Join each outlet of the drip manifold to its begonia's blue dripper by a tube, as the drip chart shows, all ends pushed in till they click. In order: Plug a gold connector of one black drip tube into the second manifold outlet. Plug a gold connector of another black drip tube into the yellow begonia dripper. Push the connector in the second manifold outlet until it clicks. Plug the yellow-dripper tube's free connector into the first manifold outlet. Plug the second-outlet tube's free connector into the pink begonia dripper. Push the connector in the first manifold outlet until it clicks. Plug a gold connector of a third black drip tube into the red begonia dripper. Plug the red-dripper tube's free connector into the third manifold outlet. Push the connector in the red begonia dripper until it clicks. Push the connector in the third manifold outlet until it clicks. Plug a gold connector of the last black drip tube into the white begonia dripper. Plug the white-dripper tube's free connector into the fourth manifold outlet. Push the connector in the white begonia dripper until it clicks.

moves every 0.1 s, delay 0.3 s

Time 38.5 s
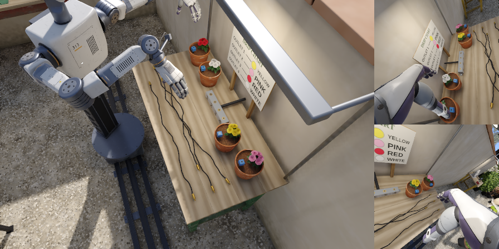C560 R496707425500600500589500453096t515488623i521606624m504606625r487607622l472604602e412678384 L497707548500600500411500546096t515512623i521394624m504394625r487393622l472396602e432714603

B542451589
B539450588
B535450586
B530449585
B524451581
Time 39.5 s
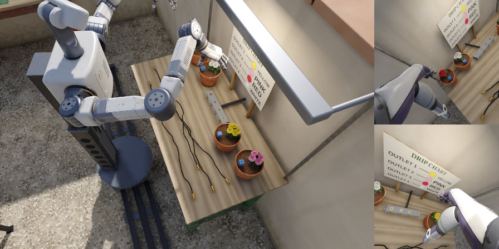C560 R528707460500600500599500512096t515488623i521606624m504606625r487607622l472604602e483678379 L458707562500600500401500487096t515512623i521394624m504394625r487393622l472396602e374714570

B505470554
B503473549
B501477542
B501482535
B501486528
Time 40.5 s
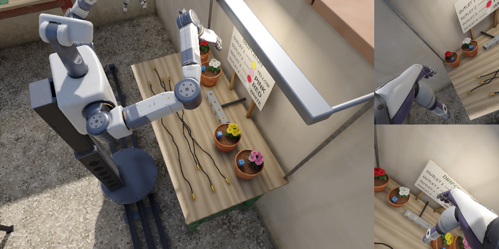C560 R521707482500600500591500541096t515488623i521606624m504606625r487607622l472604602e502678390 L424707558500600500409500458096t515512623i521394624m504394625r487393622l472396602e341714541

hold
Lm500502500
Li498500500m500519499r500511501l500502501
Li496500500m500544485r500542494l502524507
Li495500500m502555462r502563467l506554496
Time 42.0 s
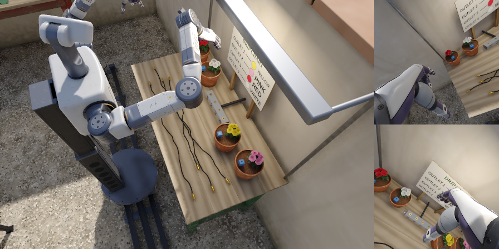C560 R521707482500600500591500542096t515488623i521606624m504601625r487604622l472604603e502678390 L423707558500600500409500458072t515512623i516394624m506456574r490460567l479461560e341714541

Ri498500500m502482469r502476456l505461455
Rl501489465
Rm500499493r500500496l500501484
Rr500500498l500501494
Rr500501496l501500497
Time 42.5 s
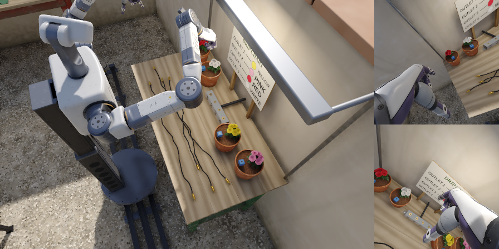C560 R521707482500600500591500542072t515488623i516605624m506544579r490539571l479538566e502678390 L423707558500600500409500458072t515512623i516394624m506456574r490460566l479461560e341714541

R499502502501500502500
R496506503503500505500r500500498
R492511506506500509500r500500499
R488515507509501512500
R485517509512501516500 L501500500
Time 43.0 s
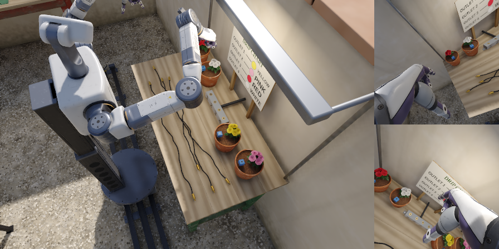C560 R521707483499600501591501542072t515488623i516605624m506543575r490540567l479539560e502679390 L423707558500600500409500458072t515512623i516394624m506456574r490460566l479461560e341714541

R482518510514502520500e506521492
R478518512516503524500
R475517512517505527500
R473515511519507532500
R473511510520508536500e504539483
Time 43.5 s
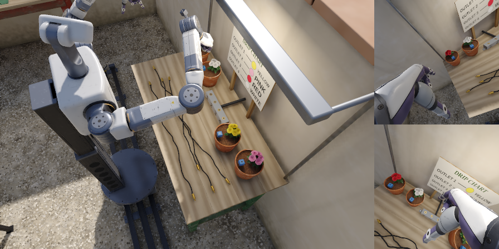C560 R511715488471593520589519541072t515488623i515606624m506543575r490540566l479539560e505688387 L424707558500600500409500458072t515512623i516394624m506456574r490460566l479461560e341713541

R475505508521510540500e502542480
R479498504521512544500e500543477
R484493500521515548500
R492488495520516551500
R501485489520518554500
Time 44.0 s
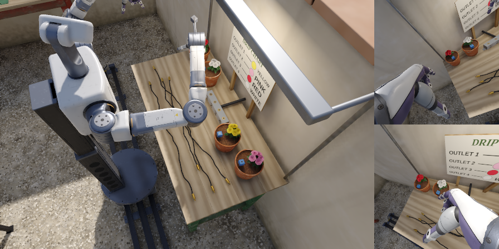C560 R498718494432551552572555541072t515488623i515606624m506543575r490540566l479539560e506707379 L424707558500600500409500458072t515512623i516394624m506456574r490460566l479461560e341713541

R513483482519519557500e486550467
R523484475518519560500e482548464
R534487467517519562500
R544494459517519564500
R552502451516519564500
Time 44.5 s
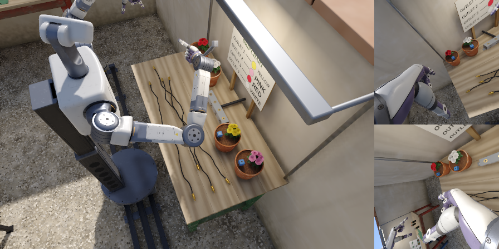C560 R500707489443469576519585549072t515488623i515606624m506543575r490540566l479539560e501731365 L424707558500600500409500458072t515512623i516394624m506456574r490460566l479461560e341714541

R557511443517519564500
R558521436517519564500
R557531430518518564500
R553540426518518562500
R547547422519519559500
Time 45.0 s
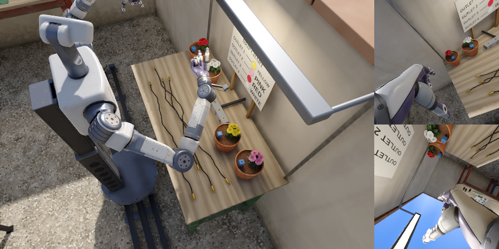C560 R527708465528431567459555573072t515488623i515606624m506543575r490540566l479539560e487750345 L424707558500600500409500458072t515512623i516394624m506456574r490460566l479461560e341714541

R540553420518521556500
R532557419518522552500
R524560418516524548500
R516562417514526544500
R508561417511528540500
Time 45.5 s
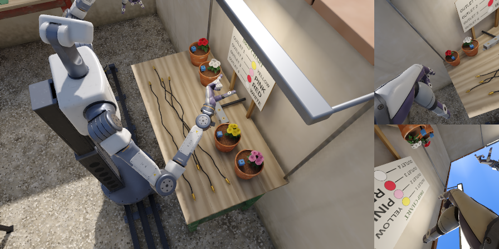C560 R552731427592479532465488593072t515488623i515606624m506543575r490540566l479539560e468757324 L424707558500600500409500458072t515512623i516394624m506456574r490460566l479461560e341714541

R500557420508528536500
R492553423506528533500
R486549426504527530500
R480544432503526527500e477483475
R476538438501524524500e481481477
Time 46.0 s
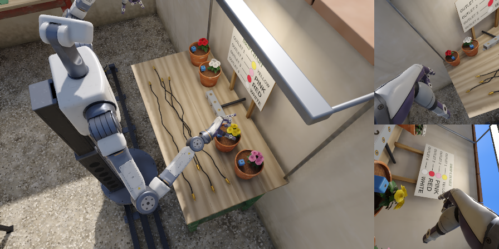C560 R555762387591540492523466591072t515488623i515606624m506543575r490540566l479539560e452754307 L424707558500600500409500458072t515512623i516394624m506456574r490460566l479461560e341714541

R474532445500522522500e485482480
R473527452499520519500e487484483
R473522458498518517500e490485486
R475517464498516515500e491486488
R478513470498514512500e494487491
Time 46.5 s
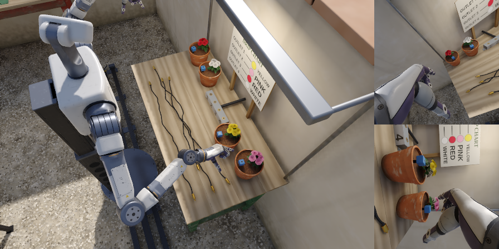C560 R545779360564569466562479575072t515488623i515606624m506543575r490540566l479539560e442745296 L424707558500600500409500458072t515512623i516394624m506456574r490460566l479461560e341714541

R480510476498512510500
R484508482498509508500
R488505487499506506500
R493503491499504504500e500495496
R496501496e501496497
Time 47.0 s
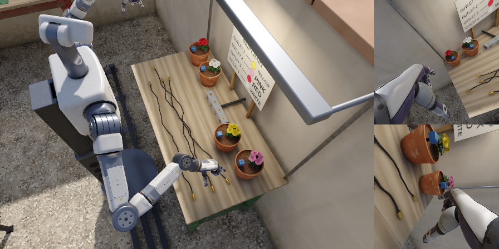C560 R532787343537579451582497557072t515488623i515606624m506543575r490540566l479539560e439740292 L424707558500600500409500458072t515512623i516394624m506456574r490460566l479461560e341713541

Re502498499
hold
hold
hold
hold
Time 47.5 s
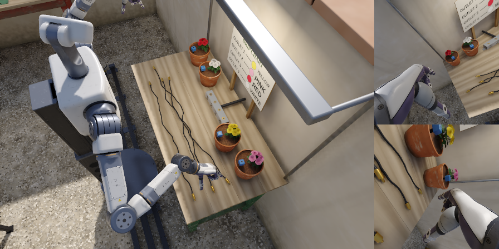C560 R530788341533580450584500554072t515488623i515606624m506543575r490540566l479539560e439738291 L424707558500600500409500458072t515512623i516394624m506456574r490460566l479461560e341713541

Le506506501
Le510510502
Le512512502
Le511511502
Rt500505501i500495501 L501502500t500495501i500505501e511511501
R503503501t500512501i500489501 L506511499502501501500t500488501i500511501e508510500
